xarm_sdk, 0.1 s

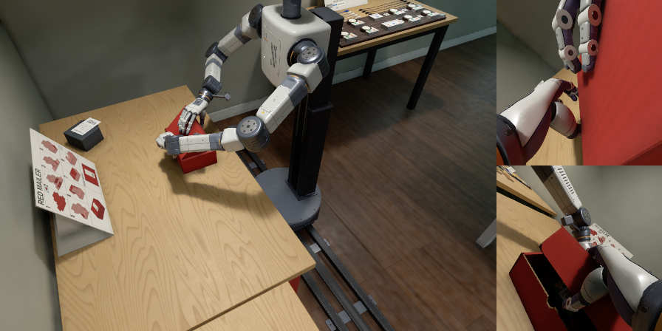R 496 5 124, 39 32 -86, 66 55 51, 96, tips 16 -9 123, 21 100 126, 4 106 125, -12 107 122, -27 103 103. L 610 12 55, 4 -30 -95, -13 94 -30, 59, tips 15 -10 124, 23 -85 125, 6 -84 125, -10 -41 65, -22 -39 59. Base. Camera 699 1155 1041, -26 -66 -71, -92 38 -1
right.set_servo_cartesian([495.6, 5.0, 123.5, 149.7, 0.3, 129.5])
right.set_gripper_position(850)
right.move_thumb(15.7, -9.2, 122.7)
right.move_index(20.8, 99.6, 125.9)
right.move_middle(4.2, 106.2, 125.2)
right.move_ring(-12.1, 106.6, 121.7)
right.move_little(-27.5, 103.3, 102.8)
left.set_servo_cartesian([610.3, 11.8, 54.7, -162.3, 0.1, -172.0])
left.set_gripper_position(526)
left.move_thumb(14.6, -10.0, 124.1)
left.move_index(23.2, -84.5, 125.2)
left.move_middle(6.3, -84.4, 124.8)
left.move_ring(-9.7, -40.6, 65.1)
left.move_little(-21.7, -38.7, 58.5)
base.move(0.0, 0.0, 0.0)

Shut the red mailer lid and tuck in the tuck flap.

right.set_servo_cartesian([496.1, 6.3, 121.8, 150.8, 0.3, 130.6])
right.set_gripper_position(827)
right.move_thumb(14.1, -8.2, 122.8)
right.move_index(21.7, 94.8, 126.9)
right.move_middle(4.0, 105.5, 125.1)
right.move_ring(-12.1, 106.8, 121.7)
right.move_little(-27.6, 104.9, 102.5)
left.set_servo_cartesian([610.0, 11.9, 54.3, -162.3, 0.2, -172.1])
left.set_gripper_position(537)
left.move_thumb(15.4, -9.3, 124.1)
left.move_index(23.2, -84.8, 125.2)
left.move_middle(6.3, -84.0, 124.7)
left.move_ring(-9.7, -40.7, 65.3)
left.move_little(-21.5, -38.8, 58.5)
base.move(0.0, 0.2, 0.0)
